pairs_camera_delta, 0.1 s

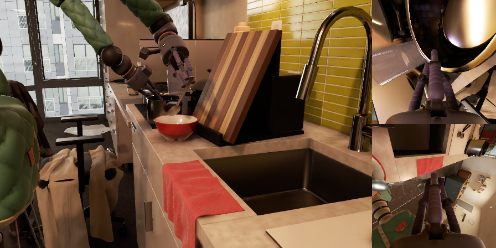R 2 -122 870, 33 79 -52, 71 -57 -41, 19. L -109 -103 1253, 66 58 47, -30 78 -55, 16. Camera 1205, 0 -97 -24

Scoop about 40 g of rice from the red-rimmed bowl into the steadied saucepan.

R: position x=-8 y=-12 z=+2 rotation rx=-5.3 ry=+9.4 rz=-2.5 grip=-19 | L: position x=+0 y=+1 z=+0 rotation rx=+0.7 ry=+0.0 rz=+0.2 grip=-8
